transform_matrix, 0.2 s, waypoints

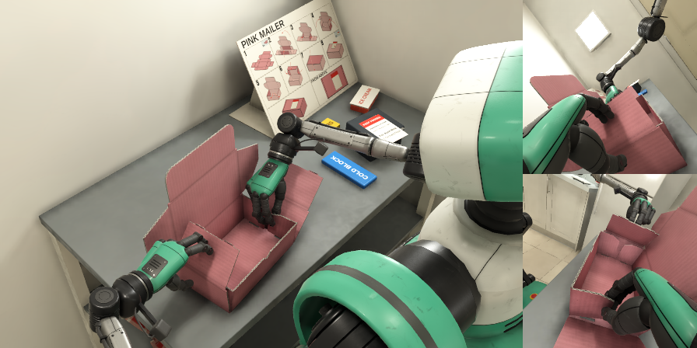R 487 -85 56, -27 12 -95, -6 99 14, 0, tips 16 43 122, 22 54 124, 5 55 124, -10 43 56, -22 42 50. L 450 154 117, 12 -64 -75, -17 74 -66, 60, tips 15 -9 125, 23 -84 126, 6 -84 125, -10 -40 66, -21 -39 59. Base. Camera -145 510 983, 55 -49 -67, -66 -75 0
right matrix: -0.961 -0.062 -0.271 0.487 -0.098 0.988 0.122 -0.085 0.260 0.144 -0.955 0.056; gripper: 0.000; thumb: 0.016 0.043 0.122; index: 0.022 0.054 0.124; middle: 0.005 0.055 0.124; ring: -0.010 0.043 0.056; little: -0.022 0.042 0.050
left matrix: -0.978 -0.169 0.121 0.450 -0.207 0.736 -0.645 0.154 0.020 -0.656 -0.755 0.117; gripper: 0.060; thumb: 0.015 -0.009 0.125; index: 0.023 -0.084 0.126; middle: 0.006 -0.084 0.125; ring: -0.010 -0.040 0.066; little: -0.021 -0.039 0.059
base: 0.000 0.000 0.000

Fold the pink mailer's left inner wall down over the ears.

right matrix: -0.953 -0.057 -0.297 0.485 -0.094 0.989 0.112 -0.086 0.287 0.135 -0.948 0.048; thumb: 0.014 0.062 0.113; index: 0.020 0.043 0.119; middle: 0.005 0.045 0.119; ring: -0.011 0.043 0.056; little: -0.022 0.042 0.051
left matrix: -0.978 -0.171 0.121 0.455 -0.208 0.736 -0.644 0.134 0.021 -0.655 -0.755 0.102; thumb: 0.015 -0.010 0.125; middle: 0.006 -0.084 0.126; little: -0.021 -0.039 0.060
